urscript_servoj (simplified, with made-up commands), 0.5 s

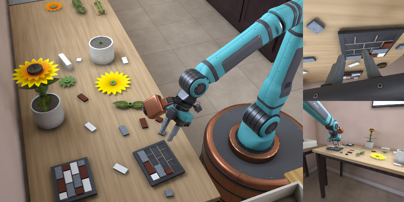R joints 7 -12 124 10 35 -16, 630 -44 77, 55 3 -84, -5 100 0, 36. Camera 1146 567 1017, -43 -58 -69, -80 59 0
servoj([0.1141, -0.2050, 2.1652, 0.1687, 0.6105, -0.2776])
rq_move(171)

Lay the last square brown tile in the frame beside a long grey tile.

servoj([0.4621, -0.2420, 2.2077, 0.5405, 0.8212, -1.0707])
